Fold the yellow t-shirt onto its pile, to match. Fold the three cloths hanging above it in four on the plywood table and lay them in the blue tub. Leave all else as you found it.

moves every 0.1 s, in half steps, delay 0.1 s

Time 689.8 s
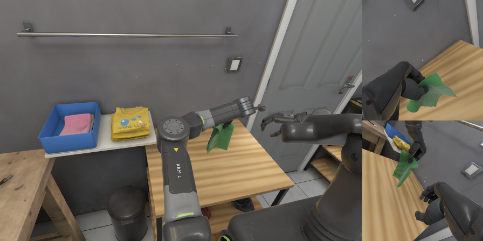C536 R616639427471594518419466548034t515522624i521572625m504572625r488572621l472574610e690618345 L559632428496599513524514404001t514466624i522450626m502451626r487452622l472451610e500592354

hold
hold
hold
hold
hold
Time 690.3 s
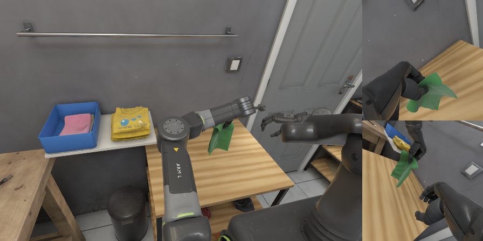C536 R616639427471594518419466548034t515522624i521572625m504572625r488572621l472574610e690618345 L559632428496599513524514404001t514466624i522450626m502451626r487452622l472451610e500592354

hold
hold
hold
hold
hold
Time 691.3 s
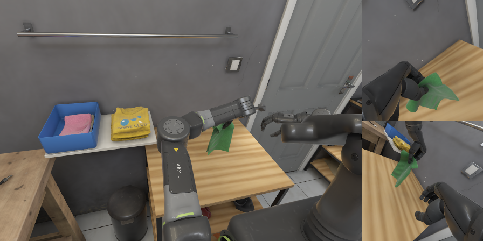C536 R616639427471594518419466548034t515522624i521572625m504572625r488572621l472574610e690618345 L559632428496599513524514404001t514466624i522450626m502451626r487452622l472451610e500592354

hold
hold
hold
hold
hold
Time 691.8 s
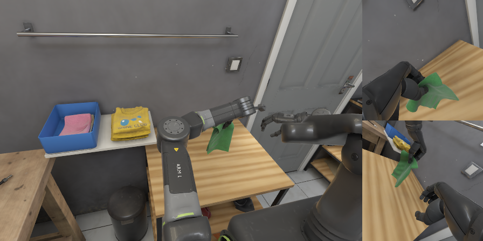C536 R616639427471594518419466548034t515522624i521572625m504572625r488572621l472574610e690618345 L559632428496599513524514404001t514466624i522450626m502451626r487452622l472451610e500592354

L485486491502500500500
L470472484504500501500
L454454475506500501500
L443444469506500501500
L435440468506500501500e438466472
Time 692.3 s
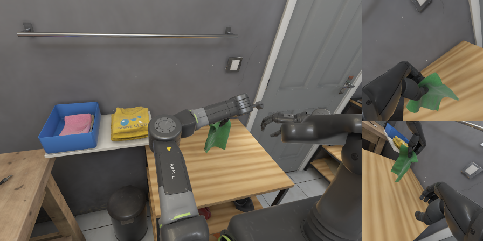C536 R616639427471594518419466548034t515522624i521572625m504572625r488572621l472574610e690618345 L553626425496599516524517404001t514466624i522450626m502451626r487452622l472451610e494590353

L432440469506500501500
L430442471506500501500
L428444473506500501500
L425446474506500503500
L425448476506500503500
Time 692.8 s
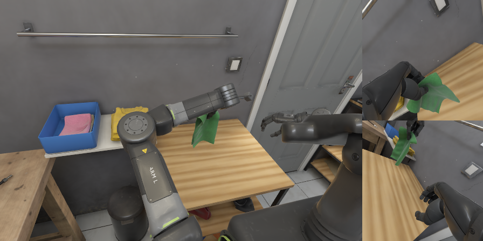C536 R616639427471594518419466548034t515522624i521572625m504572625r488572621l472574610e690618345 L533610418494597523524524406001t514466624i522450626m502451626r487452622l472451610e474582342

L425450476508500501500e445484457
L423450476508500501500e443486453
L421452476508500501500e449488454
L421452477506500501500
L421456477506500501500
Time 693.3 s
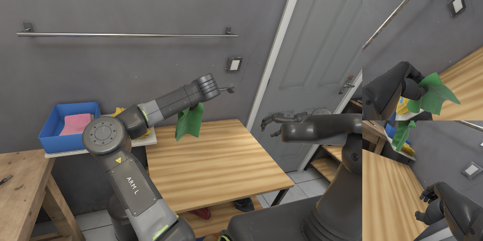C536 R616639427471594518419466548034t515522624i521572625m504572625r488572621l472574610e690618345 L515598413493595529524530407001t514466624i522450626m502451626r487452622l472451610e462580333

L419458477506500503500
L417460477506500503500
L417462477506500501500
L417464477e461506448
L414466478504500501500e465502447
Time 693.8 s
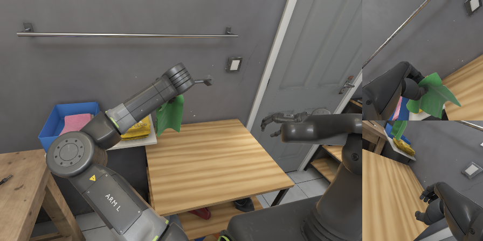C536 R616639427471594518419466548034t515522624i521572625m504572625r488572621l472574610e690618345 L494588408492594534523535409001t514466624i522450626m502451626r487452622l472451610e450581320

L413468478
L416472481504500501500
L431478486
L449484489
L473490493
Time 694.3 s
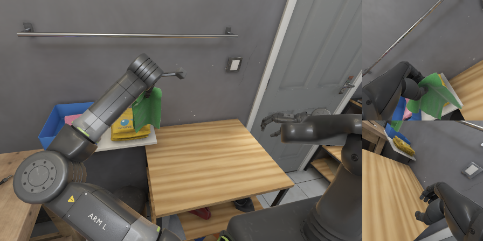C536 R616639427471594518419466548034t515522624i521572625m504572625r488572621l472574610e690618345 L472581404491593536522537410001t514466624i522450626m502451626r487452622l472451610e441583308

hold
hold
L501498496502498500500
hold
hold
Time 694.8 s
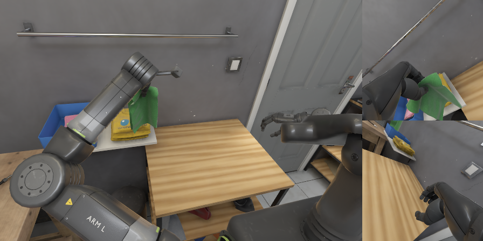C536 R616639427471594518419466548034t515522624i521572625m504572625r488572621l472574610e690618345 L471581403491593536523538410001t514466624i522450626m502451626r487452622l472451610e441584307

hold
B501505500
B502515500
B503527500
B504538500
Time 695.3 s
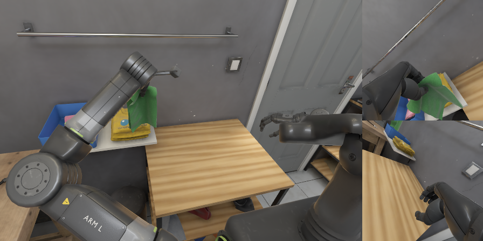C536 R613639427470594517419466548034t515522624i521572625m504572625r488572621l472574610e687618344 L469581403490593536523538410001t514466624i522450626m502451626r487452622l472451610e438584307

B505547500
B506555499
B507560499
B507565499
B507565500
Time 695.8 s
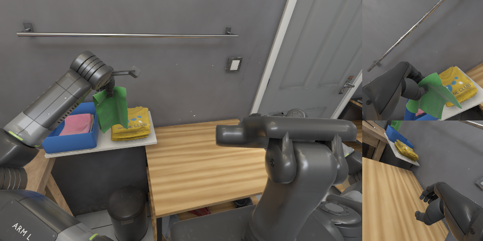C536 R581639422471594518419466548034t515522624i521572625m504572625r488572621l472574610e655618340 L436581399491593536523538410001t514466624i522450626m502451626r487452622l472451610e406584302

B507565500
B507562500
B507558500
B506550500
B505542500
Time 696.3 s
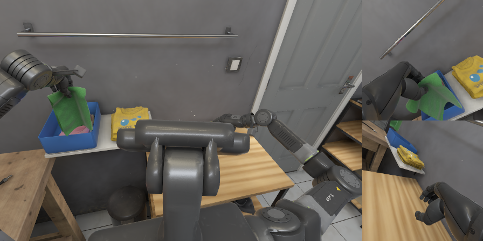C536 R551639418471594518419466548034t515522624i521572625m504572625r488572621l472574610e628618336 L406581395491593536523538410001t514466624i522450626m502451626r487452622l472451610e379584299

B503531499
B502520500
B501509500
hold
hold
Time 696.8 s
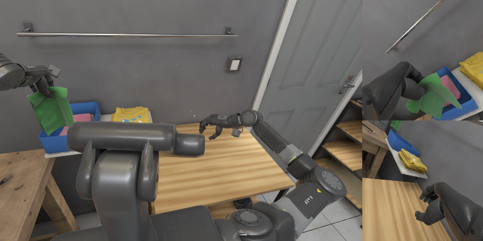C536 R539639416471594518419466548034t515522624i521572625m504572625r488572621l472574610e613618334 L394581393491593537523538410001t514466624i522450626m502451626r487452622l472451610e364583297

hold
L494500497500500500500
hold
L496498497
hold
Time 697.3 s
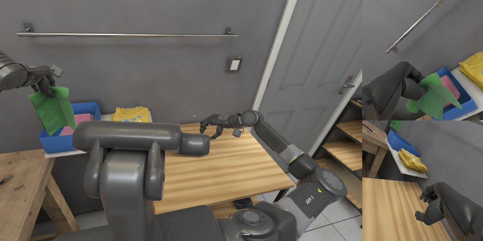C536 R540639417471594518419466548034t515522624i521572625m504572625r488572621l472574610e614618334 L395581393491593536523537410001t514466624i522450626m502451626r487452622l472451610e365584297

hold
hold
hold
hold
hold
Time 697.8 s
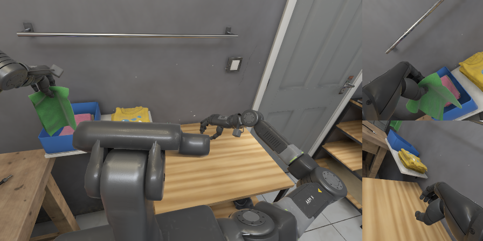C536 R540639417471594518419466548034t515522624i521572625m504572625r488572621l472574610e613618334 L395581393491593536523537410001t514466624i522450626m502451626r487452622l472451610e365584297

hold
hold
hold
hold
L493498507
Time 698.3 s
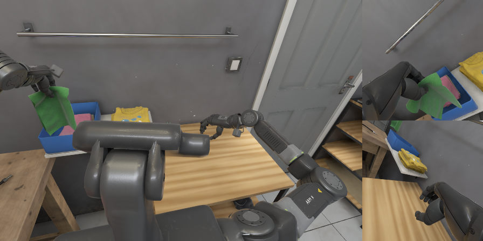C536 R540639417471594518419466548034t515522624i521572625m504572625r488572621l472574610e613618334 L395581393491593536523537410001t514466624i522450626m502451626r487452622l472451610e365584297

L484500520498500500500
L478506533496500499500
L475514538496500499500
L480530531496500499500
L487546518494500497500
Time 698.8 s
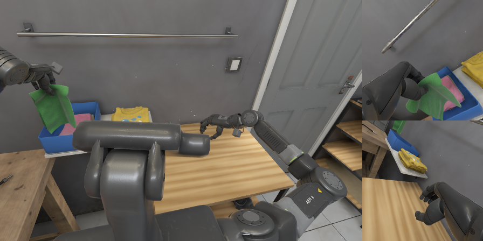C536 R540639417471594518419466548034t515522624i521572625m504572625r488572621l472574610e614618334 L390585401491594533523534409001t514466624i522450626m502451626r487452622l472451610e366585301

L495554505
L496556501496500499500
L497554506e494516497
L496552511498500500500
L494548523498500500500
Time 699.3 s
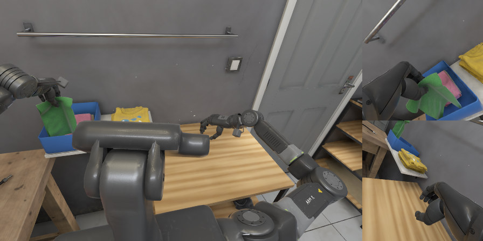C536 R540639416471594518419466548034t515522624i521572625m504572625r488572621l472574610e614618334 L389598403492595530523531408001t514466624i522450626m502451626r487452622l472451610e365589301

L490544533496500499500
L489536539
L489534541
L488532543
L488530545
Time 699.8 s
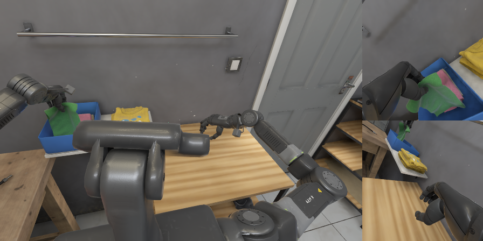C536 R540639417471594518419466548034t515522624i521572625m504572625r488572621l472574610e614618334 L386610414493596528523529407001t514466624i522450626m502451626r487452622l472451610e368594308

L488530545
L488530545
L488532543e519508528
L488534543
L489534541
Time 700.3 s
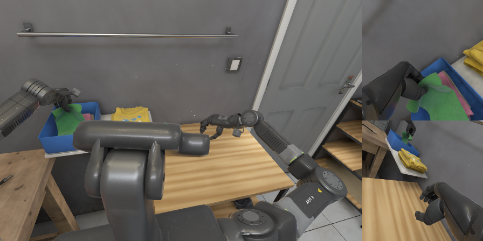C536 R540639417471594518419466548034t515522624i521572625m504572625r488572621l472574610e614618334 L384618425493596528523529407001t514466624i522450626m502451626r487452622l472451610e372597314

L491538539
L489540537
L489540537
L490542535
L492542531
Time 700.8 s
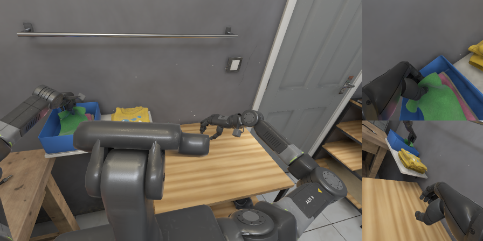C536 R540639417471594518419466548034t515522624i521572625m504572625r488572621l472574610e614618334 L381630437493596528523529407001t514466624i522450626m502451626r487452622l472451610e379602323

L491536525
L493524517
L497512508
hold
hold
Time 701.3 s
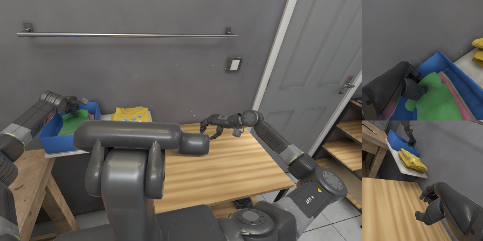C536 R540639417471594518419466548034t515522624i521572625m504572625r488572621l472574610e614618334 L380636442493596528523529407001t514466624i522450626m502451626r487452622l472451610e383605327

hold
Lt504472489i497516493m503508495r500499500l500498500
Lt502487495i499501499m502497498r500493500l498491501
Lt501505500i500485501m500483500r500484500l499481501
Lt500512500i498482500m501480499r500482500l500479500
Lt500516501i498481499m501482499r501487499l501486499
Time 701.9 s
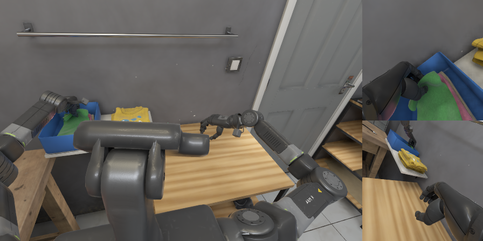C536 R540639417471594518419466548034t515522624i521572625m504572625r488572621l472574610e614618334 L380636441493596528523529407009t515465623i522442626m503441626r487441622l471438611e383605327

Lt500510501i499489499m501491500r501492499l502494499
Lt500503500i499496499m500497500r500494499l501497499
Lr500496500
Lm500501500
hold
hold
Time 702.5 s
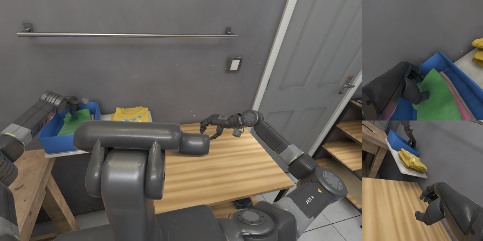C536 R540639417471594518419466548034t515522624i521572625m504572625r488572621l472574610e614618334 L380636441493596528523529407034t515478624i521429625m504428625r488428622l473426609e383605327

L498496498
L498494502
L497494504504500501500
L497494506506500501500
L497496506
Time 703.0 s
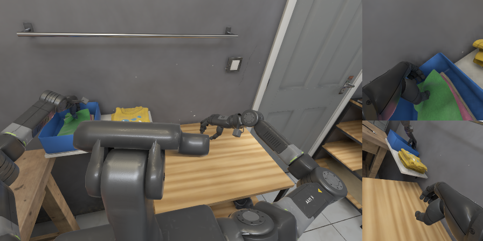C536 R540639417471594518419466548034t515522624i521572625m504572625r488572621l472574610e614618334 L380635442492595530523531408034t515478624i520429625m504429625r488428622l473426609e383605327

L497494508506500501500
L496490509508500501500
L497486508508500501500
L499480504508500501500
L498472500506500501500
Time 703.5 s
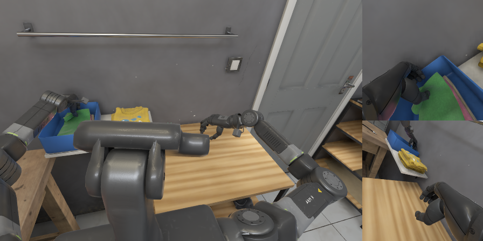C536 R540639417471594518419466548034t515522624i521572625m504572625r488572621l472574610e614618334 L379634445491594534523535409034t515478624i520429625m504429625r488428622l473426609e384605328

L499466496506500501500e495482493
L500458490
L501450484506500501500
L503446474
L509440461506500501500
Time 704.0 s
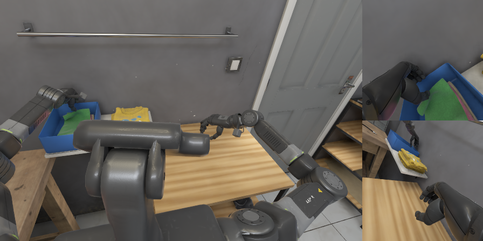C536 R540639417471594518419466548034t515522624i521572625m504572625r488572621l472574610e614618334 L379623444490591539522541411034t515478624i520429625m504429625r488428622l473426609e381600325

L512436445
L514436431
L517438420
L520442412496502499500e463472447
L520448412494502499500e468472450
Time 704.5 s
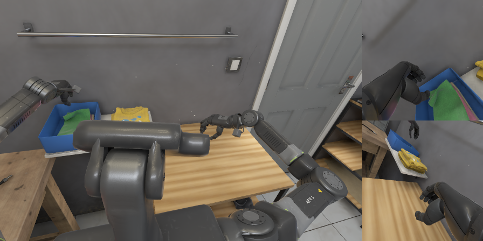C536 R540639416471594518419466548034t515522624i521572625m504572625r488572621l472574610e614618334 L383607428490590541522543412034t515478624i520429625m504429625r488428622l473426609e370595312

L519458420494500497500e475478457
L513474441494500497500
L507488471
hold
hold
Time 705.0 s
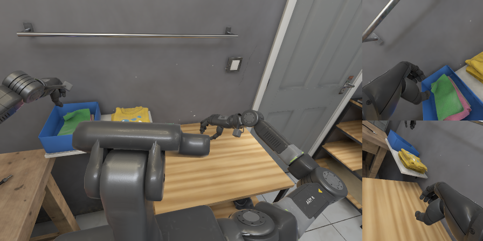C536 R540639416471594518419466548034t515522624i521572625m504572625r488572621l472574610e614618334 L387600413491592539522540411034t515478624i520429625m504429625r488428622l473426609e366592305

hold
hold
L499496496
L499496496
hold
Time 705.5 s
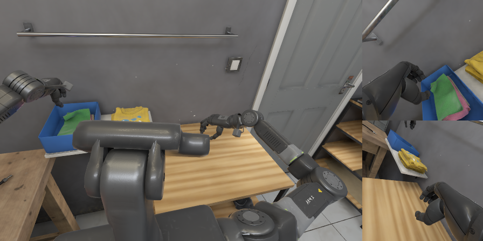C536 R540639416471594518419466548034t515522624i521572625m504572625r488572621l472574610e614618334 L387600413491592538522539411034t515478624i520429625m504429625r488428622l473426609e366592305

L500498498
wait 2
L496508499500500502500t500495500i501503501m500505500r500505500l500505500
L493520503497498504500
L489536506497496506500i500504500m500505500r500505500l500505500
L486546510497496508500t500496500i500506500m500505500r500505500l500505500
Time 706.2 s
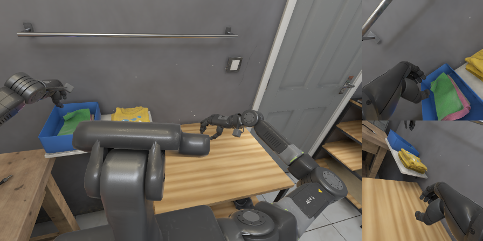C536 R540639416471594518419466548034t515522624i521572625m504572625r488572621l472574610e614618334 L386603414489592537522538410027t515474624i521431626m504433625r488433622l472431609e366592305

L484550511495498507500t500496500i500506500m500505500r500505500l500505500
L483550513495498507500t500496500i500505500m500505500r500505500l500505500
L481550513497496508500t500496500i500506500m500505500r500505500l500505500
L481548513497496506500t500496500i500506500m500505500r500505500l500505500
L483548515497498504500t500496500m500504500r500504500e504512509
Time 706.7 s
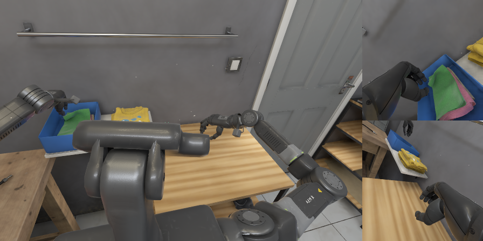C536 R540639417471594518419466548034t515522624i521572625m504572625r488572621l472574610e614618334 L381618418482593532523536409012t515468624i521441626m504441626r488441622l472439609e367598308

L483548515497498504500t500496500
L483548517497498504500t500499500i500502500
L482548519497500504500t500494498i500504498m500502499
L484546521t500499500i500501500m500501500
L486542524t500499500i500499500m501500500
